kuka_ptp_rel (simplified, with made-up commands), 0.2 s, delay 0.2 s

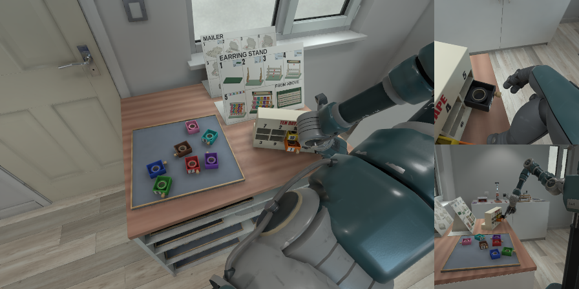R joints 26 127 -85 126 -127 62 14, 104 -616 925, 26 -41 -88, -90 -43 -7, 76, tips 15 2 124, 24 92 126, 7 93 125, -10 40 66, -22 39 60. Torso joints 701. Base. Head -50 48. Camera 101 -67 1421, 43 -51 -74, -77 -64 0

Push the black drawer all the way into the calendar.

PTP_REL {A1 1.57, A2 2.33, A3 0.53, A4 -1.92, A5 8.90, A6 -1.09, A7 -2.11}
GRIP(92.2)
